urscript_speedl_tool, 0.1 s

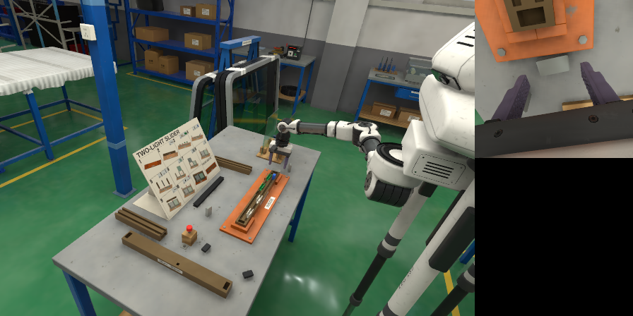R 279 757 1182, 0 100 0, -93 0 37, 69. Base. Camera 804, 5 53 85, 100 -9 0

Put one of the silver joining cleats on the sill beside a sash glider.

speedl(in_tool([-0.001, 0.001, 0.082, 0.00, 0.00, 0.00]), a=5)
rq_move(95)
set_base([0.000, 0.000, 0.00])
